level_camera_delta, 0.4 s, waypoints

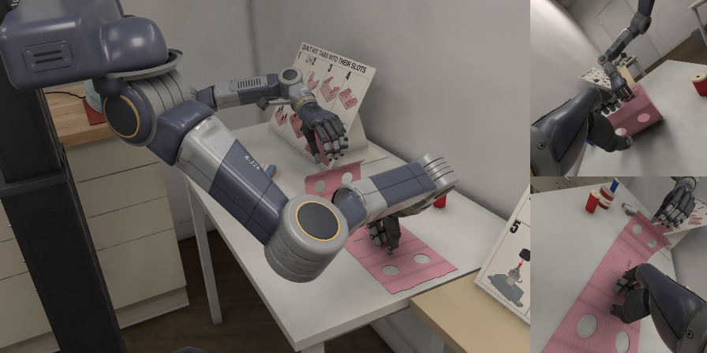R 188 615 836, 0 100 0, -38 0 93, 22, tips 16 30 123, 21 64 124, 4 69 124, -12 71 122, -28 72 109. L 93 519 1078, 18 88 -43, -33 47 82, 60, tips 15 -9 125, 21 -84 125, 4 -85 125, -12 -85 121, -28 -87 109. Base. Camera 1391, -4 46 89, 100 10 0

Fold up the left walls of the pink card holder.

R499511500500500500509t500495501i500505501m500501501r500500500l500500500 L503519495500500500501t500500500i500500501m500500500r500499500l500500500 B500500500
